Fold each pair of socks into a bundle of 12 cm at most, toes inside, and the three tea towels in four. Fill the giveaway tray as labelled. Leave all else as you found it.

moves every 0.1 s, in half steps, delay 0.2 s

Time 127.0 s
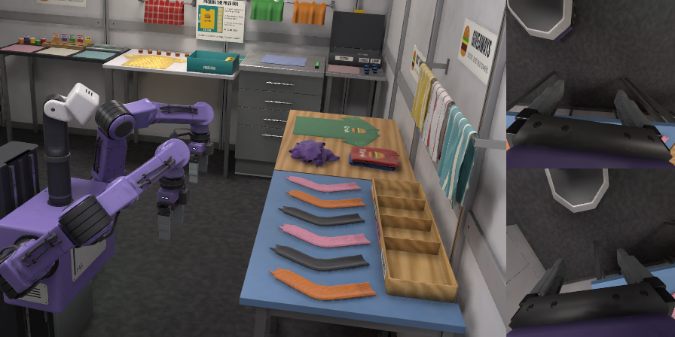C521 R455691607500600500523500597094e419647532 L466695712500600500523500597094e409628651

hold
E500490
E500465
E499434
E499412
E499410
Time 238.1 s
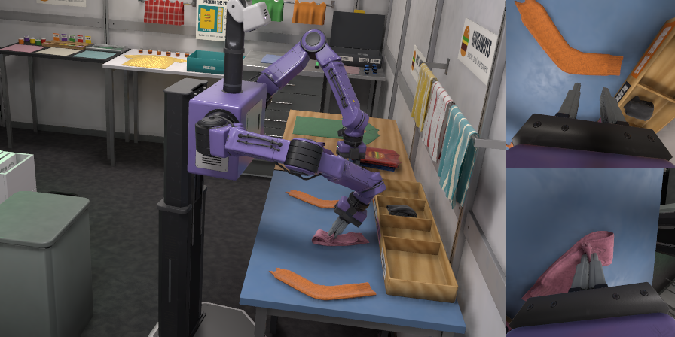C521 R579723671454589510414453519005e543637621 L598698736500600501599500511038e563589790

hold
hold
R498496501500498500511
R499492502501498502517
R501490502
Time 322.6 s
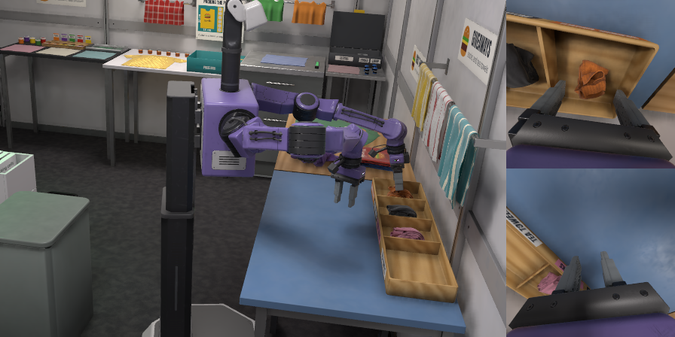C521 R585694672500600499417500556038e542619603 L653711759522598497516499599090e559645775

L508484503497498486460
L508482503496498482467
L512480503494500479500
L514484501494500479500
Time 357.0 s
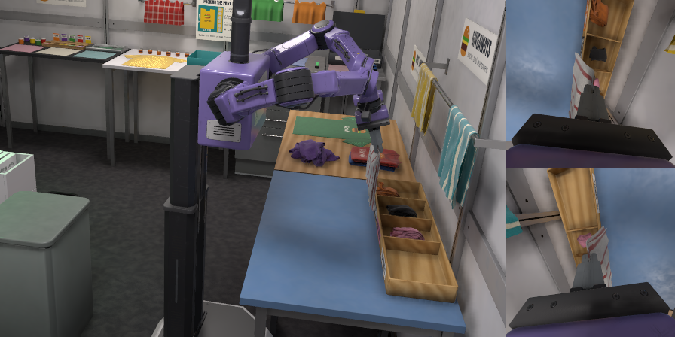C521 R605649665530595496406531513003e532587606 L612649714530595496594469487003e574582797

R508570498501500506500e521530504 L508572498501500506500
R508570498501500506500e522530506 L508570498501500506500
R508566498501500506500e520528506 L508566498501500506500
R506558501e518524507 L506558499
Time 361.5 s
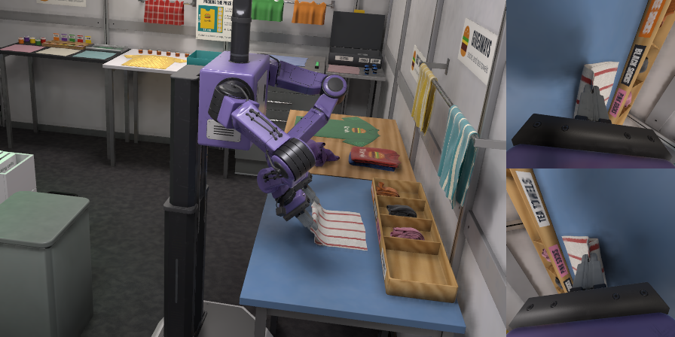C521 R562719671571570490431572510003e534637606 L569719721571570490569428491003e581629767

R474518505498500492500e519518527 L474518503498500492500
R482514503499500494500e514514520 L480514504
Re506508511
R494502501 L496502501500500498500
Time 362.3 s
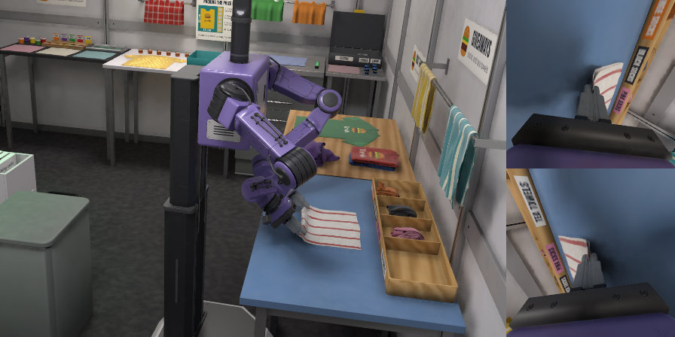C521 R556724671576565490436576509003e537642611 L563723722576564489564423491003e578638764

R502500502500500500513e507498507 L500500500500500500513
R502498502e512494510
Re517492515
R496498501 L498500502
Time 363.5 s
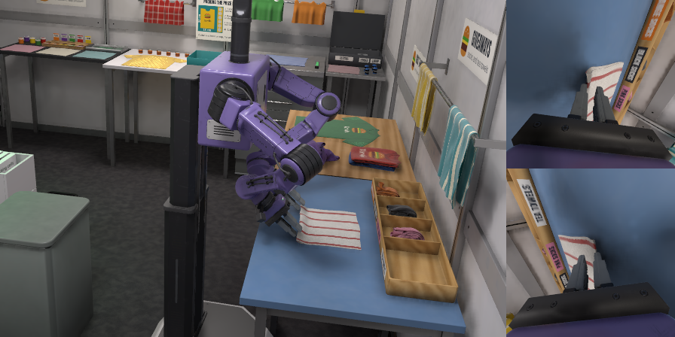C521 R550722672576565490436576509016e541641615 L557722722576564489564424491019e577640764

R500492500502500520500 L500486502504500520500e518464519
R504490499503500526500 L504484501505500526500e521454526
R506488499504500532500 L506482499506500529500
R506484499506500533506 L504482499504500532500
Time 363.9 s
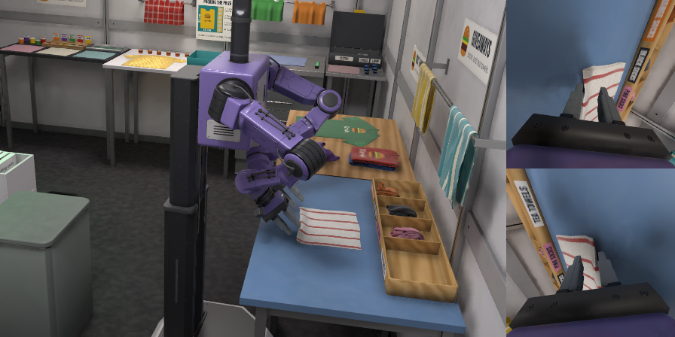C521 R548720673570570490430571510030e543637616 L555719723570570490570429490030e578638765

R508484498504500534500 L504484499504500532500
R510482500504498532500 L504484497504498530506
R514480499504492530500 L506484497501490526500
R518476499501486528500 L507484497498482523500
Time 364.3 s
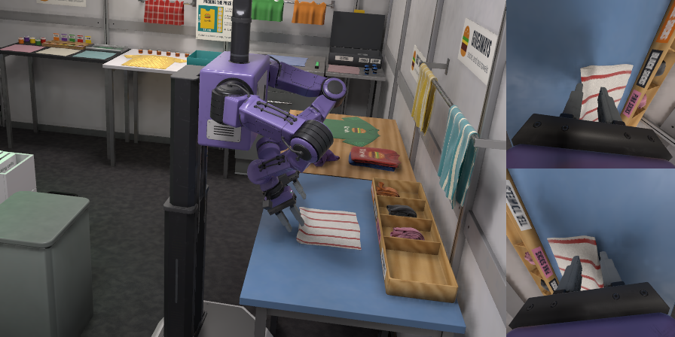C521 R550717672553585492416553511036e547620614 L556716723554584493583446488036e582627773

R524474497501482526500 L507486497497476519500
R528472497501480524500 L509486496497474515500e503492526
R531472494501480524500 L509486494497472515500
R533472494501480526500 L509486494497472515500
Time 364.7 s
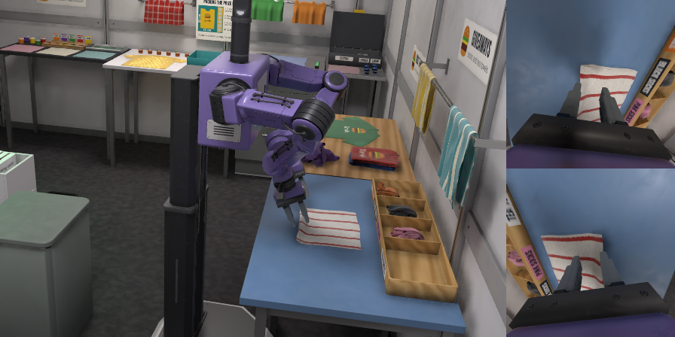C521 R554712672539592497408539503036e545605613 L558713722544590498590456500036e583623778

R536476495501480526500 L509486492497472515500
R536482495501478524500 L510486490497474515500
R536488497499474518500 L510488488497474515500
R538490497498472513500 L510488488497472515500e501498516
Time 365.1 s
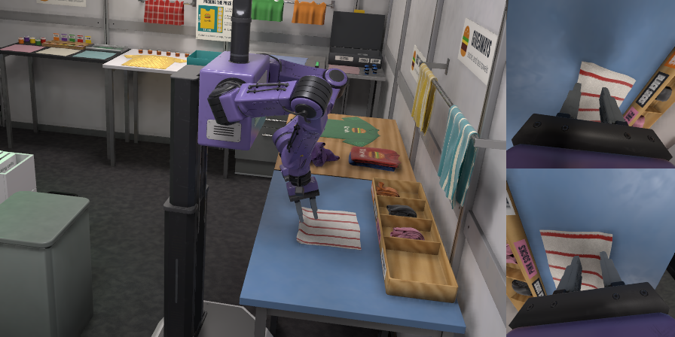C521 R560708671524597502403524491036e543591616 L559711721535594502592465517036e583622781

R540492496498470509500 L508490488497472515500
R540494494497468507500 L506490489497472517500
R540494496497468507500 L506492487497474517500
R542494496497468507500e508488521 L506492487497474515500
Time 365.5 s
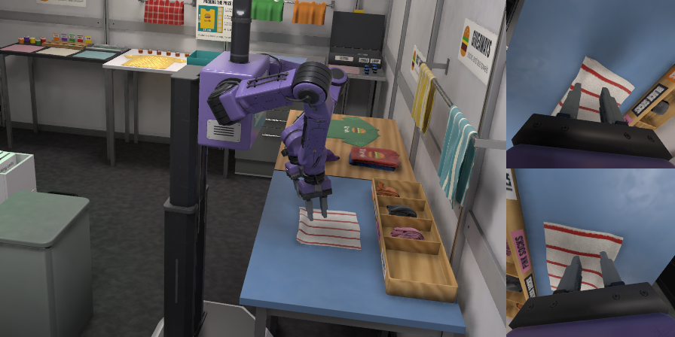C521 R567707670517599504405517473036e544585621 L561709719525597506591474533036e583621783

R542496498496468509500e509496515 L504496487497474515500
R540496498496468509500 L504498487497472515500
R538498499495468507500 L501500485496472511500
R539496501497468507500 L503500485495470507500e500504500
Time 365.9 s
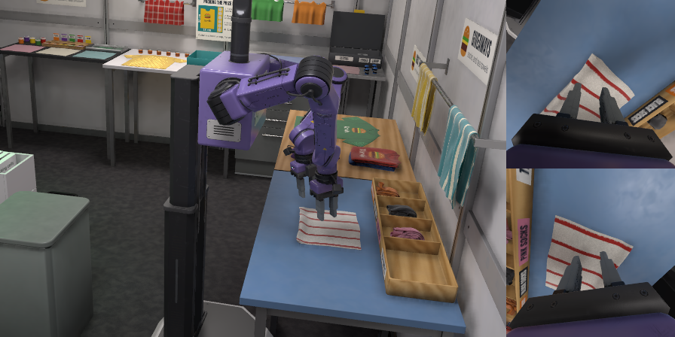C521 R574706670511599504412512455036e545583624 L562708716515599507586484548036e583621784

R537498501497468507500 L501500485497470505500e500510498
R533498504497468507500 L501500485497468505500e499510496
R531500504497468505500 L503502483496470503500e501504494
R530500507497468505500 L503502483494470503500e500500492
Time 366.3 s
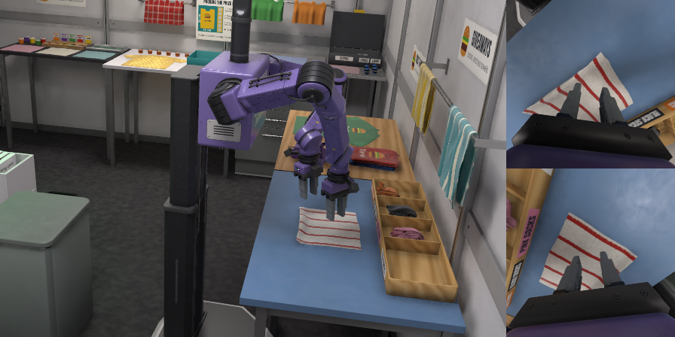C521 R581706670506600504422507438036e546587623 L562708714509599507576488564036e583622783

R531502510498468502500 L503502483494470503500e500500492
R529504515498468500500 L501502482494468503500e498506492
R530506519498468500500 L500502480496468503500
R531508523498468500500 L500506480496468503500
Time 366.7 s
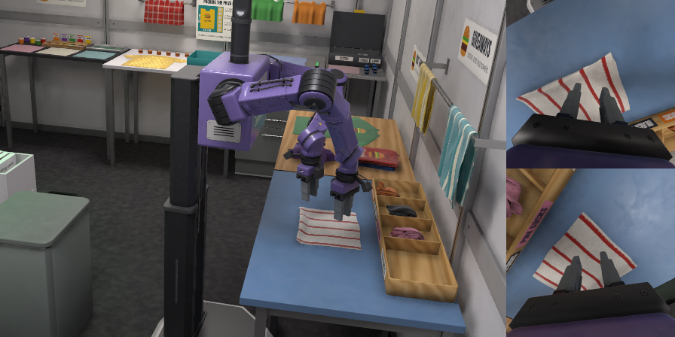C521 R586706672503600503434504425036e548591623 L563708711507600506564491576036e583622782

R529510525498468500500 L498506480494470503500
R530510527498468500500 L498506480494470503500
R528512529498468500500 L498506480494470503500e498512490
R529512533498468500500 L498508478496470503500
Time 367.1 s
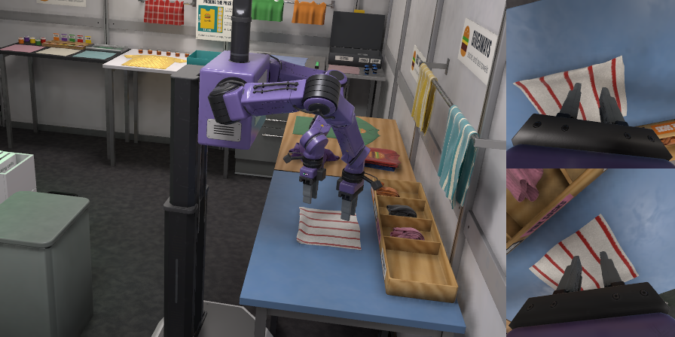C521 R592708676502600502453503412036e552596627 L562709707504600504546495589036e583623779

R529514535498468500500 L497510476496470503500
R528514537498468500500 L497510476494470503500
R523516534498472500500 L496510478494472501500
R521514533498474500500 L494510481496474501500
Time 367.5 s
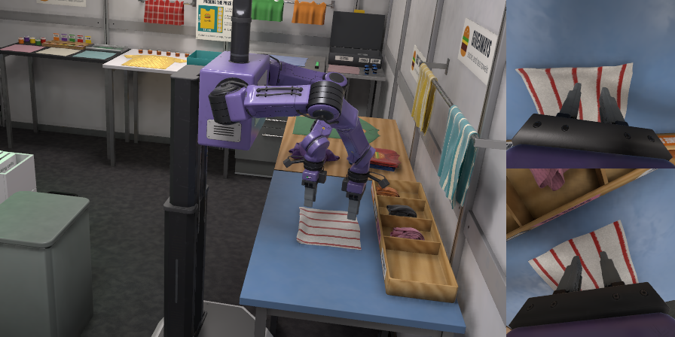C521 R597710682500600501471501404036e555601632 L562711703501600502528497596036e583625777

R515510526498480500500 L495508485498480500500e498510492
R510508519500486500500 L498506490498486502500
R506504511500492500500 L499504494
L502502498498496500500
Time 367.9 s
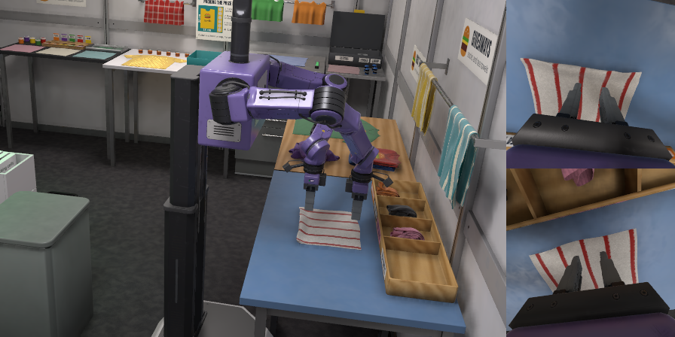C521 R599712687500600500484500401036e557604636 L561712700500600501516499599036e582626775

L500500498
hold
hold
hold
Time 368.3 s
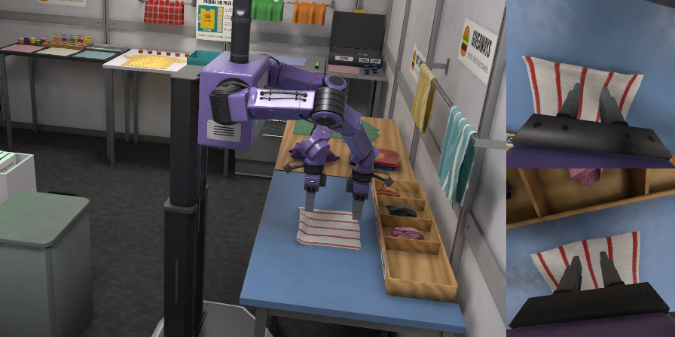C521 R600712688500600500486500401036e558606637 L561713699500600500513500599036e582627775

hold
R498508502500500500503 L500508500500500500503
R497516505 L498516498
R496528509500498500500 L495528495500498500500
R496536513500496498500e506528511 L492534491
R497542515 L490540492500498500500
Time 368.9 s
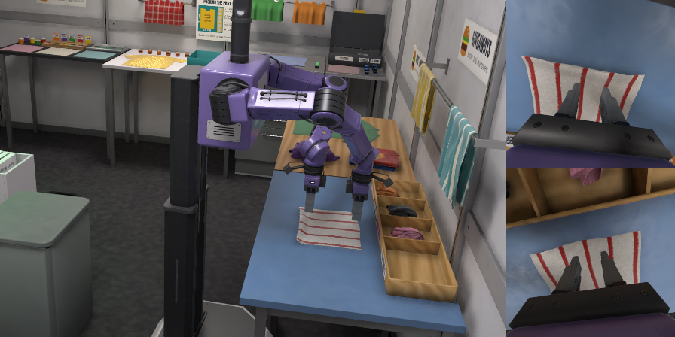C521 R600714688500600500486500401039e558606638 L561714699500600500513500599039e582628774

R495542515502496500500 L492542491500498500500e491530485
R496540513 L493538493500498500500e491528487
R496534511500496500500 L495534493500498500500e492526489
R498528509 L495526495500498500500e494516491
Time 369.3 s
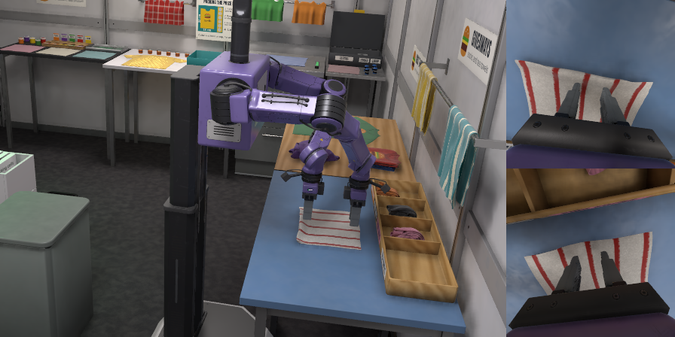C521 R599721691500600500488500401039e559612640 L560721698500600500512500599039e581632772

R497518507 L497518496e495514495
R499510504 L498510498500498500497
R498504502
hold
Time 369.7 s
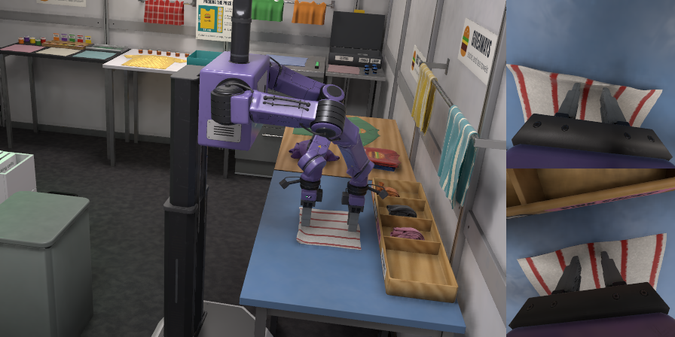C521 R598726692500600500490500401039e560616642 L559726697500600500511500599039e580635770

hold
hold
hold
L500500500500500500503
hold
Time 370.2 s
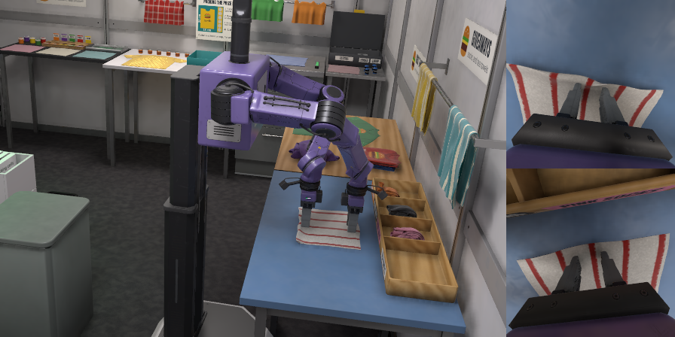C521 R598727693500600500490500401039e560616643 L559726697500600500510500599036e580636770

hold
L500500500500500500497
R500502500 L498502500
R500504500 L498504500
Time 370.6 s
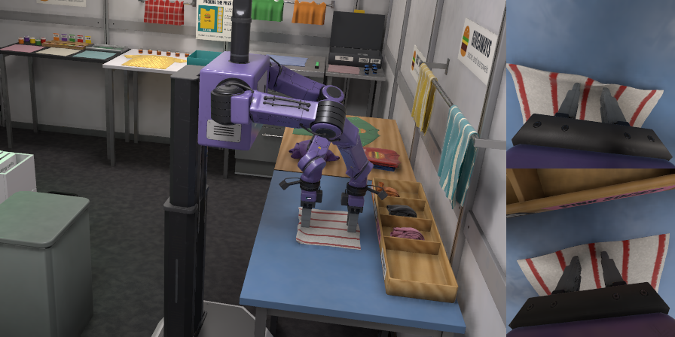C521 R598727693500600500490500401039e560616643 L559726697500600500510500599038e580636770

R500506500 L500506500
R500506500 L500506500
R500506500500500500497 L500506500
R500508500 L500506500500500500503
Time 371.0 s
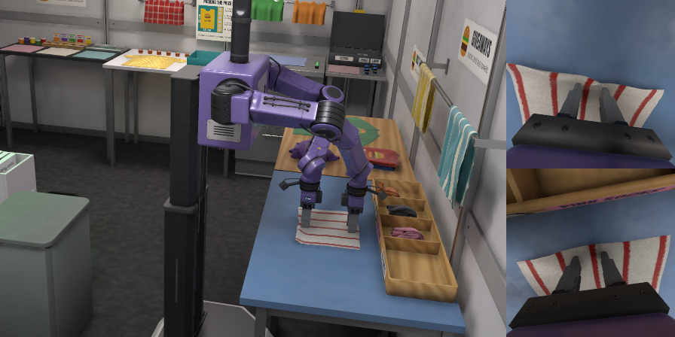C521 R598727693500600500490500401039e560616643 L559727697500600500510500599036e579636770

hold
R500506498
L500504500500500500497
hold
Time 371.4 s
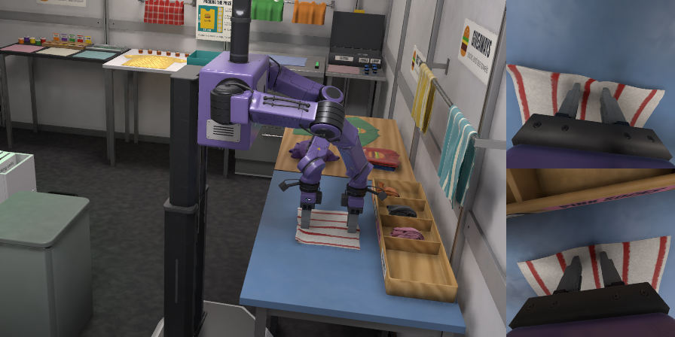C521 R598727693500600500490500401036e560617643 L559728697500600500510500599039e579637769

R500506500500500500503
hold
hold
R500506498500500500497
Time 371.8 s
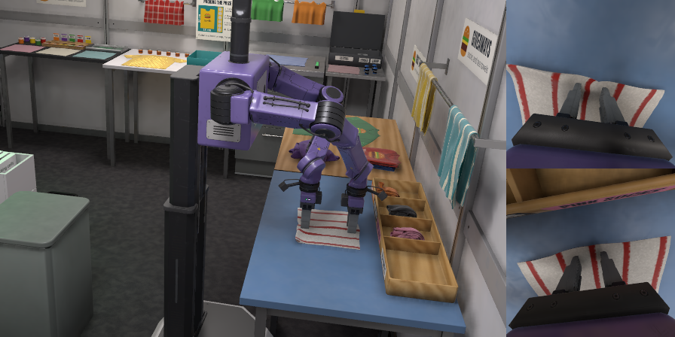C521 R598727693501600500490500401039e560617643 L559728696500600500510500599036e579637769

L500504502500500500503
hold
hold
L502504500
hold
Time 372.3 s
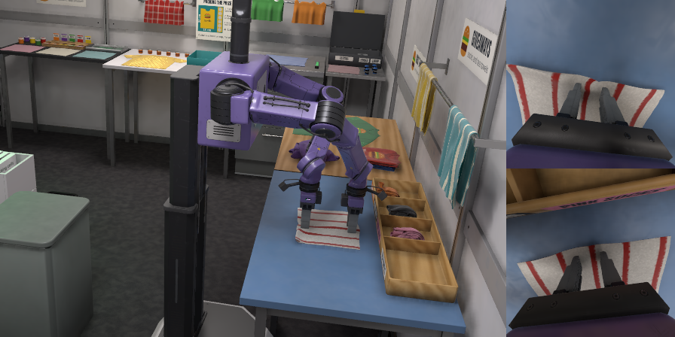C521 R598727693501600500490500401036e560616643 L559728697500600500510500599036e579637770

R500506500500500502503 L502504500500500500497
hold
hold
R500506498500500500497
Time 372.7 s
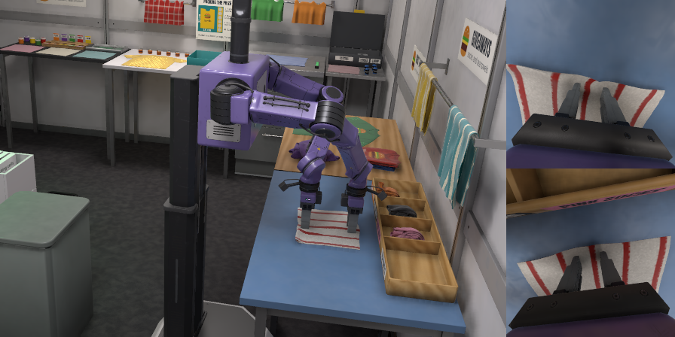C521 R598727693501600500490500401039e560617643 L559728697500600500510500599037e579637769

R500506498500500500490 L500504500500500500494
hold
R500504500500500500495 L500504500500502500493
hold
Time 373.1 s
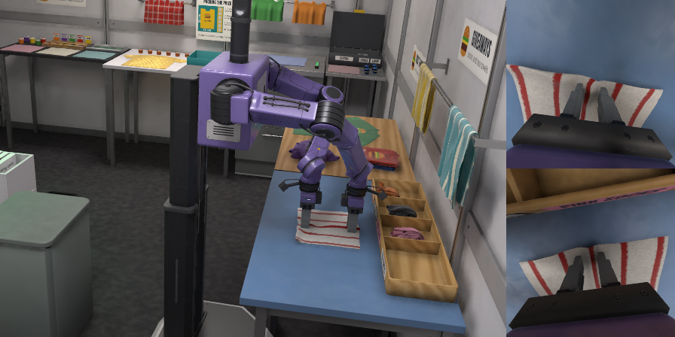C521 R598727693501600500490500401029e560617643 L559728696500600500510500600030e579637769

R500506500500500500493 L502506502500500500494
hold
R500506498500500502494 L502504502500500500493
hold
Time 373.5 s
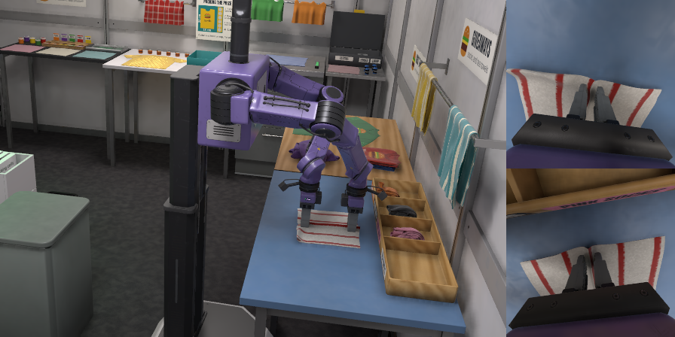C521 R599727693501600500490500401018e560616643 L559728696500600500510500599018e579636770

R500506498500500500494 L502504500500500500494
R500506498500500500494 L502506500500500500494
hold
hold
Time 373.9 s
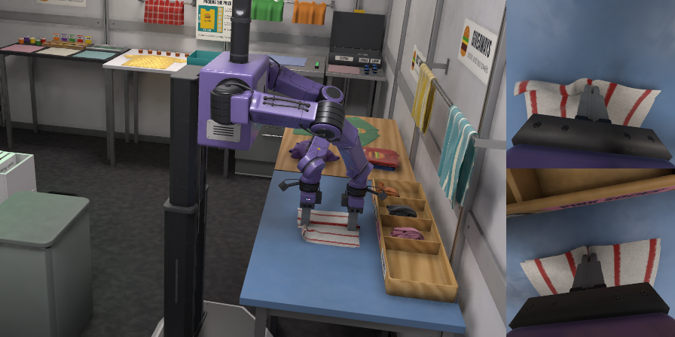C521 R599727692500600500490500400003e560617643 L559728697500600500511500599003e579636770

L502504500
hold
hold
L502506500
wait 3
L502504500
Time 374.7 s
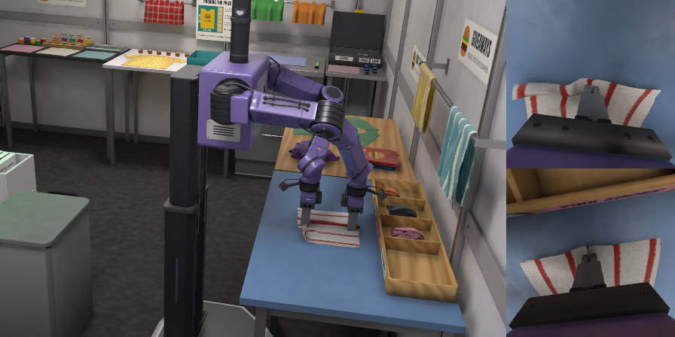C521 R598727693501600500490500400003e560616643 L559728697500600500511500599003e579636769

hold
R500508500
L502506500
R498506500
hold
hold
L502504500
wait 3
L502506500
hold
hold
L502504500
hold
hold
L502506500
hold
hold
L502504500
hold
hold
L502506500
hold
hold
L502504500
hold
hold
L502506500
hold
hold
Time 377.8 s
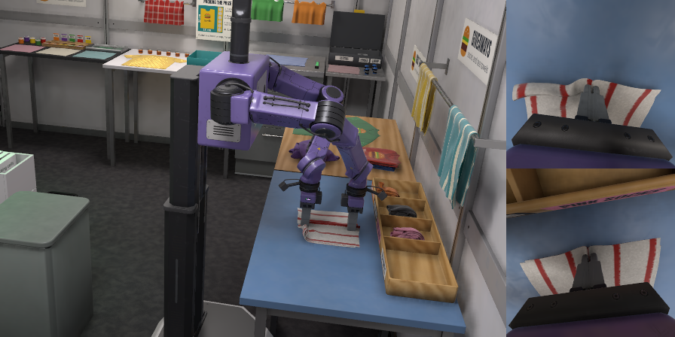C521 R598727693501600500490500400003e560616643 L559728697500600500511500599003e579636769

L502504500
hold
hold
L502506500
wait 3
L502504500
hold
hold
L502506500
hold
hold
R500504500500500502497 L502502500500500500497
R500498500 L502498500
R500492500 L502492500
R500486500500500500504 L500484500500500498504
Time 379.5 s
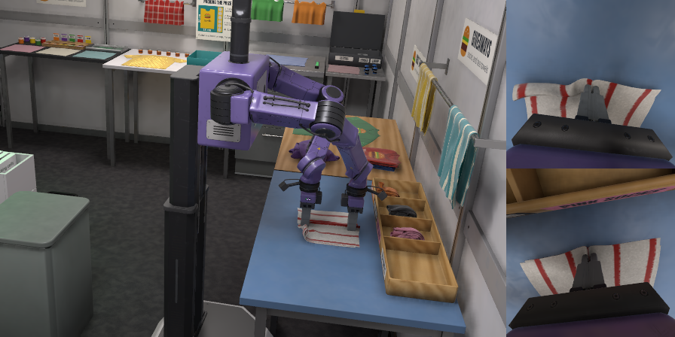C521 R598727693500600500490500400003e560616643 L559727697500600500511500599002e580636769

R498480500 L498478500
R498478500 L498478500
R498480498 L500480500
R500484500 L500484500
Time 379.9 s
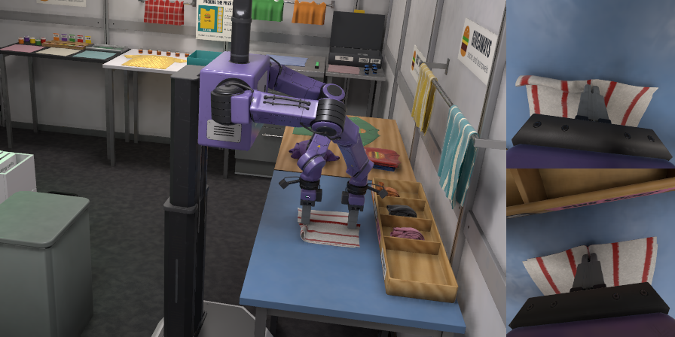C521 R598724693500600500490500400003e560614643 L559724697501600500511500599002e580633769

R500490500 L500490500
hold
R500498500 L500498500
hold
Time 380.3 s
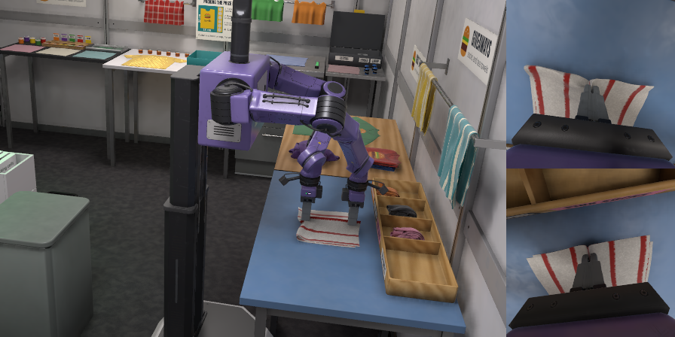C521 R598722692500600500490500400003e560612642 L559722697500600500511500599002e581632770

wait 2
R496500501 L498500500
R494500501 L494500501
R488500502 L488500502e498506500
R484500501 L484500503
R482500501 L482500501
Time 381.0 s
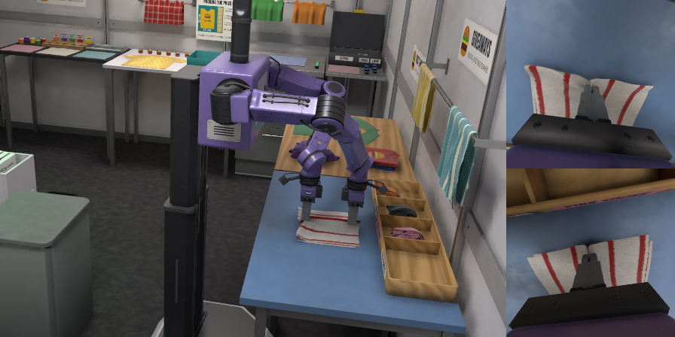C521 R598722693500600500490500400003e560612642 L559722697500600500511500599002e581632769

R482502501 L482502501
R482502501 L482502501
R482502501 L482502503
R486506503 L484504503
